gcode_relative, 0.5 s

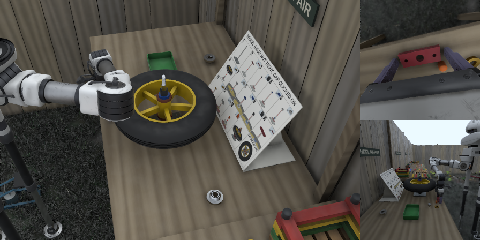R 517 169 814, 1 0 -100, -5 100 0, 110. Base. Camera 578 -919 1823, 14 69 -71, 98 -19 1

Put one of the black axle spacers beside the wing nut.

G91 G1 X3.5 Y-2.9 Z93.1 A0.6 B0.0 C0.0 S109.5
